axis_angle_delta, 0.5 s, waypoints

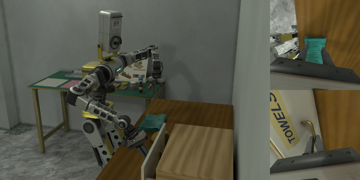R 442 -536 880, 58 -1 -82, -82 1 -58, 9. L 335 176 966, 0 0 -100, 98 -19 0, 44. Base. Camera 772 -1832 1679, -27 91 -32, 96 28 -2

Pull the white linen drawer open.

right position: -7.4 0.2 -0.3; rotation: 0.41 0.58 -0.70 0.6; gripper: 0.1
left position: 0.0 0.0 0.0
base: 0.0 0.0 0.0
